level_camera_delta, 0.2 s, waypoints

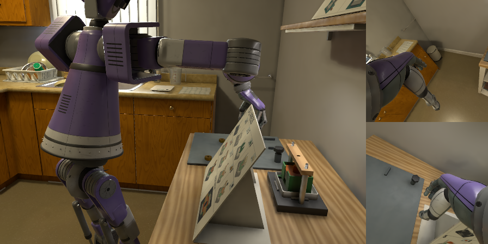R 258 327 1060, -17 98 7, 92 18 -35, 44, tips 14 17 124, 24 76 126, 6 76 125, -10 40 66. L -182 233 1522, 0 100 0, -62 0 -79, 96, tips 15 12 123, 21 -106 124, 4 -106 125, -13 -107 122. Base. Camera 1356, 0 29 96, 100 -2 0

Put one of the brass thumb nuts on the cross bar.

R455522512501501505501t500499500m500500500r500500500 L500501500500500500500 B500500500
